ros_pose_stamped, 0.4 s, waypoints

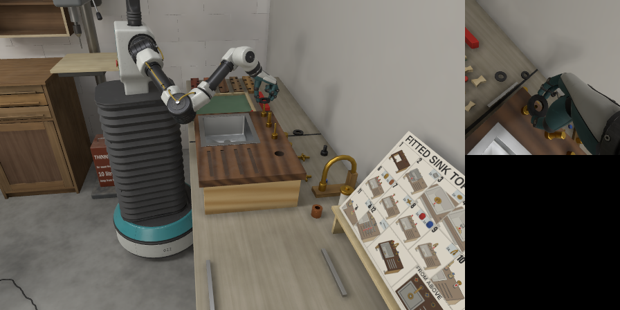R 491 -420 235, 2 -1 -100, 100 8 2, 45, tips 15 15 124, 24 75 125, 6 75 125, -10 42 56, -22 42 51. Base. Camera -60 -1636 786, 27 80 -54, 95 -31 1
pose: {position: {x: 0.4911, y: -0.4196, z: 0.2353}, orientation: {x: 0.678, y: 0.735, z: 0.002, w: 0.011}}
gripper: {position: 0.0455}
thumb: {thumb_x: 0.0147, thumb_y: 0.0148, thumb_z: 0.1242}
index: {index_x: 0.0241, index_y: 0.0751, index_z: 0.1251}
middle: {middle_x: 0.0063, middle_y: 0.0755, middle_z: 0.1251}
ring: {ring_x: -0.0099, ring_y: 0.0423, ring_z: 0.0560}
little: {little_x: -0.0222, little_y: 0.0420, little_z: 0.0510}
base: {forward: 0.0000, left: 0.0000, turn_left: 0.000}

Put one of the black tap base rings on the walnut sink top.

pose: {position: {x: 0.4913, y: -0.4202, z: 0.2038}, orientation: {x: 0.678, y: 0.735, z: 0.004, w: 0.011}}
gripper: {position: 0.0309}
thumb: {thumb_x: 0.0156, thumb_y: 0.0241, thumb_z: 0.1228}
index: {index_x: 0.0230, index_y: 0.0713, index_z: 0.1252}
middle: {middle_x: 0.0061, middle_y: 0.0716, middle_z: 0.1242}
ring: {ring_x: -0.0099, ring_y: 0.0424, ring_z: 0.0559}
little: {little_x: -0.0218, little_y: 0.0420, little_z: 0.0509}
base: {forward: 0.0001, left: 0.0000, turn_left: 0.000}
